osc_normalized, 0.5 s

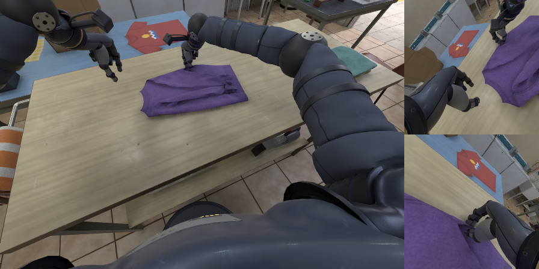R 737 -121 877, 0 0 -100, 99 11 0, 8, tips 15 34 124, 23 56 126, 6 57 126, -10 40 66, -21 39 60. L 579 131 1002, 0 -1 -100, -96 27 0, 18, tips 15 -24 125, 15 -70 126, 7 -44 75, -10 -40 66, -22 -39 60. Base. Head -15 58. Camera 117 -18 1294, 51 -14 -85, -26 -97 0

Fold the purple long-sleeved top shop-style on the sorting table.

[-0.014, 0.003, 0.001, 0.000, 0.000, 0.000, 1.00, 0.000, 0.045, 0.000, 0.001, -0.039, -0.007, 0.001, -0.049, -0.003, 0.000, 0.000, 0.000, 0.000, 0.000, 0.000, 0.000, 0.000, 0.000, 0.000, 0.000, 0.000, 0.62, 0.000, 0.000, 0.000, 0.000, 0.000, 0.000, 0.000, 0.000, 0.000, 0.000, 0.000, 0.000, 0.000, 0.000, 0.000, 0.000, 0.000, 0.000, 0.000, 0.000]
